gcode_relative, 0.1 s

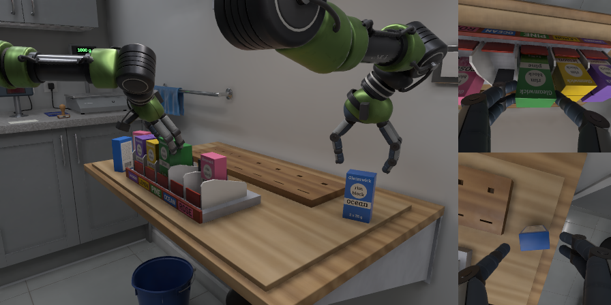R 626 -180 145, 13 5 -99, 35 -94 0, 78, tips 0 -48 145, 12 48 147, -12 47 147. L 368 201 151, 52 13 -85, -5 99 12, 51, tips 0 34 145, 12 -34 146, -12 -33 146. Base. Camera -16 -538 338, 60 76 -25, 79 -62 0

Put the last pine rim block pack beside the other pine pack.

T1 G91 G1 X0.0 Y0.0 Z0.0 A0.0 B0.0 C0.0 S79.1
T2 G91 G1 X-0.1 Y0.2 Z-4.6 A0.0 B0.0 C0.0 S36.0
